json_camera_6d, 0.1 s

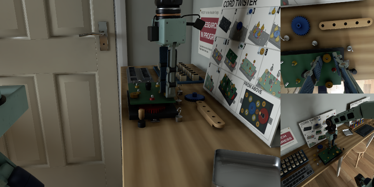R 75 -17 691, 2 95 31, 27 29 -92, 34. Base. Camera 261, -2 -95 -30
{"arm": {"position": [0.075, -0.017, 0.691], "rotation": [0.964, -0.102, 0.246, 0.265, 0.290, -0.920], "gripper": 0.034}, "base": [0.000, 0.000, 0.000]}

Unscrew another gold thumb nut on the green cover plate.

{"arm": {"position": [0.075, -0.017, 0.691], "rotation": [0.977, 0.045, -0.207, -0.211, 0.306, -0.929], "gripper": 0.034}, "base": [0.000, 0.000, 0.000]}
